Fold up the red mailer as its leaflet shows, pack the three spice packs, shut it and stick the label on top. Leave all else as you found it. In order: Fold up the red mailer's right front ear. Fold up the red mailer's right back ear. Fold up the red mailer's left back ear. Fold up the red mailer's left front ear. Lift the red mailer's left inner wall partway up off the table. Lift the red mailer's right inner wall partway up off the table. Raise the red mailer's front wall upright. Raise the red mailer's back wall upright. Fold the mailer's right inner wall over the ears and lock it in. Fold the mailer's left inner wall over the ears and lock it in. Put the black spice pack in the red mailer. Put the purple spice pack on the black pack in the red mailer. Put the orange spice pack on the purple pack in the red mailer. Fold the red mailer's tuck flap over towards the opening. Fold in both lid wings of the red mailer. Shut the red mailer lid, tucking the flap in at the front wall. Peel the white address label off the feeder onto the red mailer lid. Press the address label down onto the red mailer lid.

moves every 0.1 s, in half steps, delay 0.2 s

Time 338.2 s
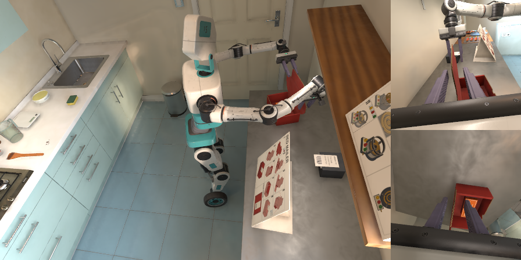C547 R617780525497594534400500491044e552730469 L612759577509526404400500491028e532748651

R500500500500500500475
R500500500
hold
L494502499502500476500
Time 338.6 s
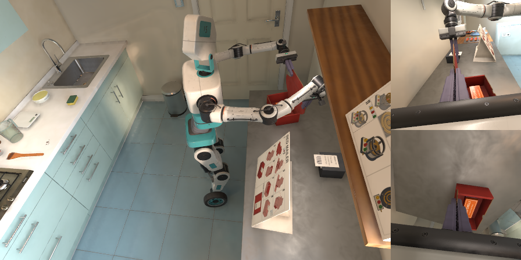C547 R617780525497594534400500491002e552730469 L612758577509526404400500491002e532748651

L482504500504500434500
L474510499507500406500e438548560
L472516499508500396500e435556550
L478522500508500394500e439562532
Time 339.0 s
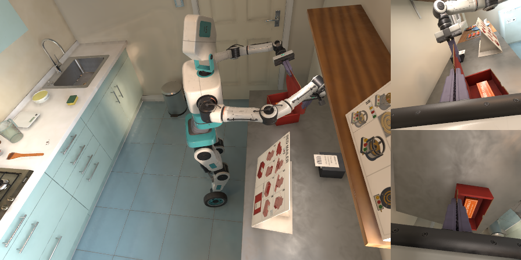C547 R617780525497594534400500491002e552730469 L609759576517524405406532491002e527752656

L482526500508502394500e447568511
L488528501508502396500e457574492
L492530499508500396500e464580474
L498530500508500396500e476578455
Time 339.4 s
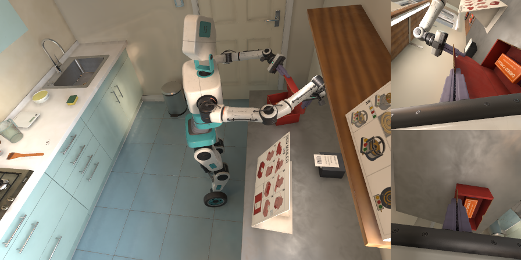C547 R617780525497594534400500491002e552730469 L604763576532511406458591496002e514765663

L504530500508500396500e492570439
L504520500504498434540e498540460
L500498498500498504540
L498482500496498558540
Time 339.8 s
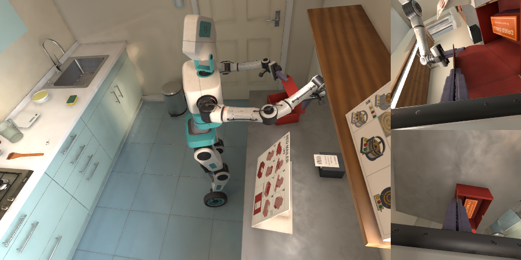C547 R617780525497594534400500491002e552730469 L604770576532491406532595502002e509781654

L498478500494500582530
L493472525493500588500
L483466573493500590500
L482470585515502556500
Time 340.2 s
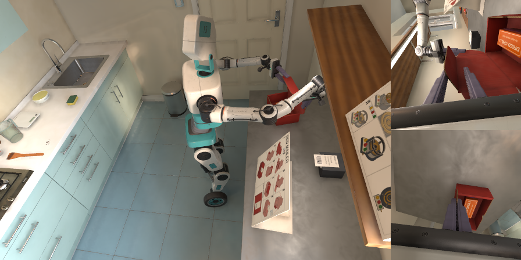C547 R617780525497594534400500491002e552730469 L604766576534503406488599499042e509776659

L492488560553512491500e517418530
L504500537577520447500e529424513
L509502533585524434500e523434506
L511504531579536433500e529444495
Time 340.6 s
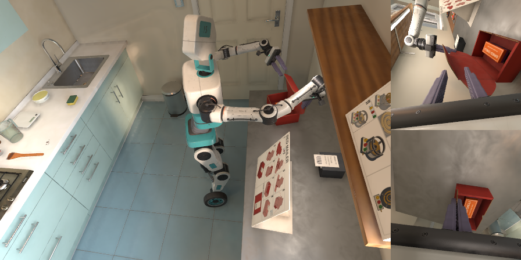C547 R617780525497594534400500491002e552730469 L601761591529533410470592524045e510758669

L514508523570552439500
L515514513559570448500
L516518506552584457500
L516520504548590460500
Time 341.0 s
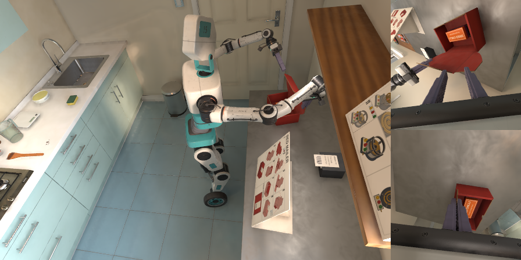C547 R617780525497594534400500491002e552730469 L604763598527566430529564571045e517746668

L516520504548592460500
L518520506548592460500
L521520508548592462500
L518536500537572471500e523474450
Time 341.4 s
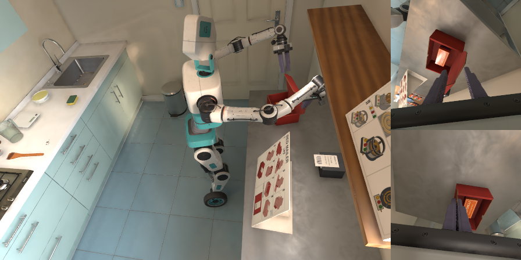C547 R617780525497594534400500491002e552730469 L607767599506585448586522546045e533737652

L510566481519534486500e508510483
L504568478505506494460e502532500
L501534488500500498460
L500506496498500500460
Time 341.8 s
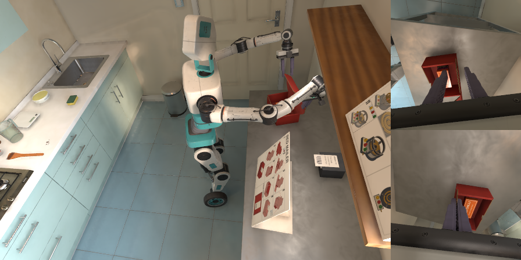C547 R617780525497594534400500491002e552730469 L610778597502594467600500508045e539732641

hold
L500500498500500500466
hold
L500500500
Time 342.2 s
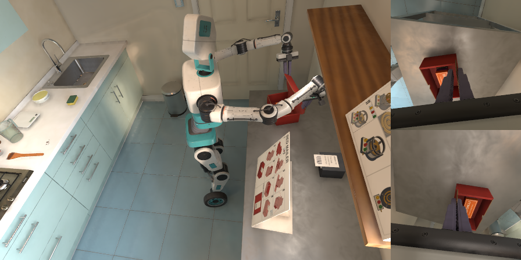C547 R617780525497594534400500491002e552729469 L610780596503594466600500509004e539735641

hold
R494500501500518500500 L494500497500480500500
R482500502500550500500 L482500494500448500500
R472500503500572500500 L475500492500428500500
R469500509500584500500 L471500485500418502500e471510547
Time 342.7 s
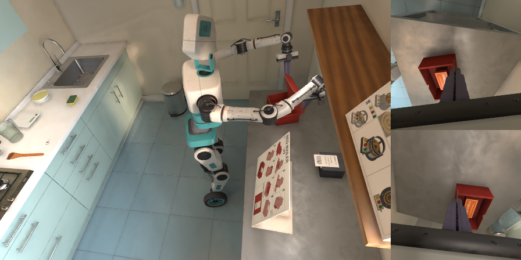C547 R616780525499594534400500497002e552730467 L610780596505594466599500515002e538736643

R470500515500588502500e481484464 L474500481500412502500
R474500522500590502500 L476500478500410504500
R475500526500590504500 L481498472500410504500
R479500528502590500500 L485500470500410502500
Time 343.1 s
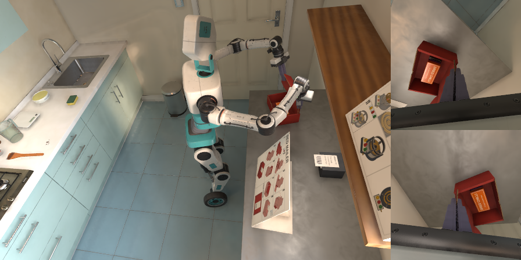C547 R610780526520594529417501556002e546730453 L604780593525594475572499569002e531739655

R483504530503588494500e520502542 L487502467498410496500
R483510527506578484500e518518538 L487508471498420484500
R481522514508546461500e500526496 L481522484498454462500
R476534502508516442500e487534467 L477532494501486444500
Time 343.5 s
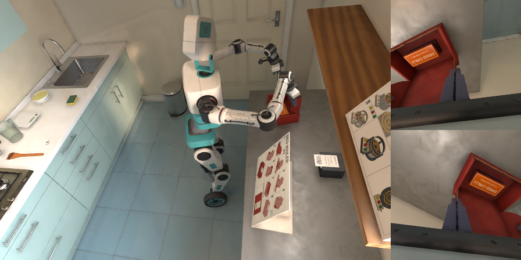C547 R606780532536593510472501596002e549728459 L601780587537593497510499599002e535738649

R476540498506504438500 L476538500504498440500e473536533
R484544496506502442500 L484542500506498442500e480540516
R490546497505500444500 L488544501505498444500
R494548497504500442500 L494544501505498444500
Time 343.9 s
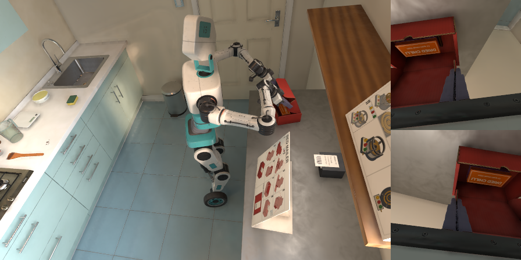C547 R600786534570571505493500600002e547735455 L596786585570571506490501599002e531745653

R498548500505502444500 L500544500505498444500
R500532500504502462500 L500530498504500462500
R500512500 Le501510492
hold
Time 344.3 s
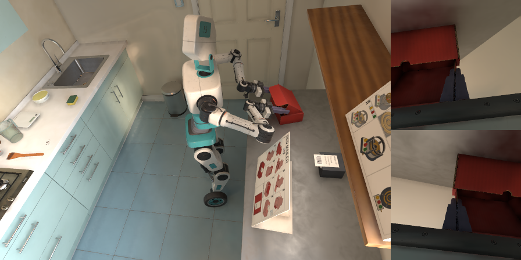C547 R599796534594533508492499600002e546752457 L594796584594533509490501600002e527760652

hold
L502498498500500498520
hold
L500498500
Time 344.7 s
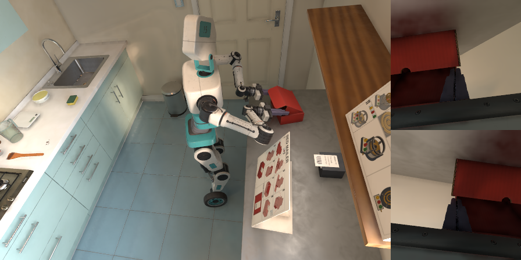C547 R598797534596528507493499600002e545755458 L594798584596528509490501600002e527761651

hold
L500500500500498500500
hold
L498500500
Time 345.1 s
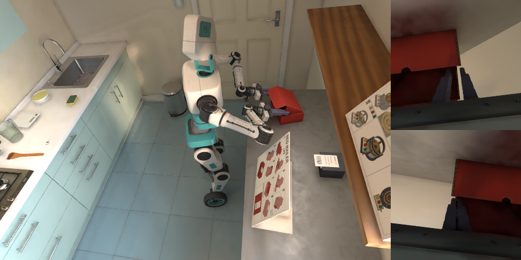C547 R598797534596528507493499600002e545755458 L594797584596527509491501600022e527761651

L468494499502502500500
L432488499
L441492528502502504500e479494530
L476498564501500508500e464470563
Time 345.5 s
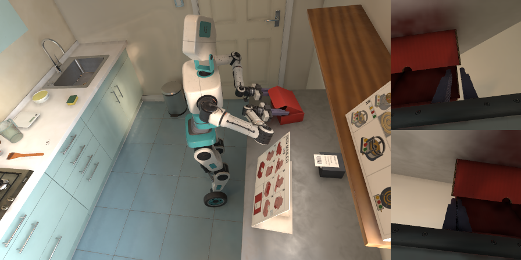C547 R598797534596528507493499600002e545755458 L591797584596528509491501600022e526762651

L504480561514506521500e463450569
L519450536530518539500e473438554
L521434516538524548533e491436531
L518432502540528548500e513432509
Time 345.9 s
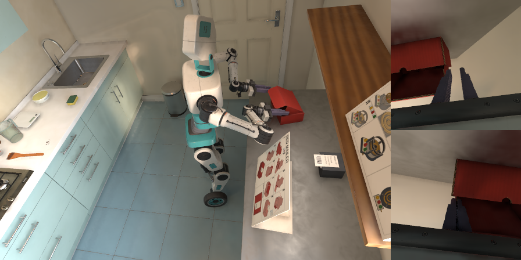C547 R598797534596528507493499600002e545755458 L584794594593535508493495600022e520757662

L515434491541534550500
L509442465545542549500
L502452436548552547500
L499472411546558543500
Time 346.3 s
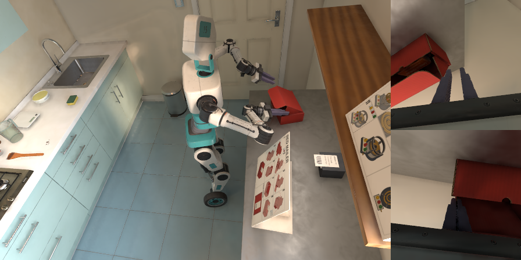C547 R598798534596528507493499600002e545755458 L588779595576565505522469592022e522740665

L500490398539560534500
L501508390534558525500
L503518388530556521500
L505520388528556521500
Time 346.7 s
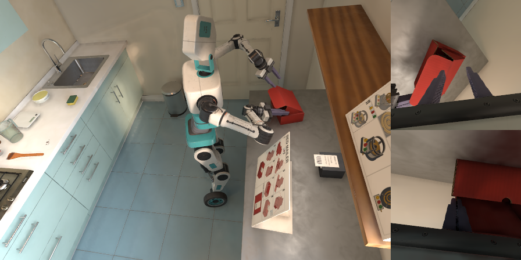C547 R598798534596528507493499600002e545755459 L589771577553585503567456559055e536727647

L505520392526556519500
L509532429517538512500
R500502500502500500520 L516544475e505512474
L514534501
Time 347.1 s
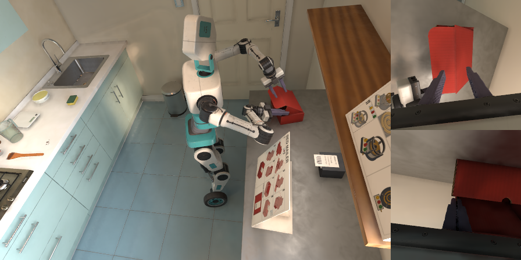C547 R598798534596528507493499600002e545755459 L590775552538592503591462515055e544724621

hold
hold
hold
hold
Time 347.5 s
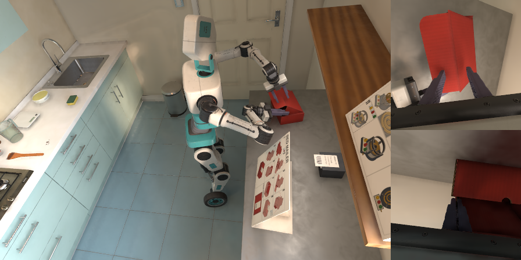C547 R598798534596527507493499600012e545755458 L592781548537593503593463508055e545726618

R498498500
R468494497498498500500e500496498
R433488491e498500496 L502502500
R445490465498498502500e485494468
